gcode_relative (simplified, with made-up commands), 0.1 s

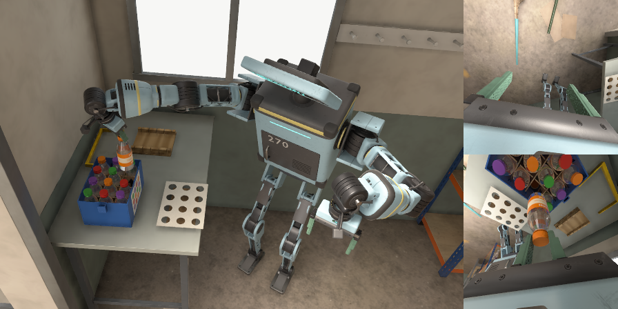R 513 -521 349, -37 4 -93, -11 -99 0, 30. L 529 308 377, 0 0 -100, 0 -100 0, 110. Base. Camera 1255 354 1255, -66 -35 -66, -53 85 7

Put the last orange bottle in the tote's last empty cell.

T1 G91 G1 X0.0 Y0.5 Z-11.8 A0.0 B0.0 C0.0 S21.9
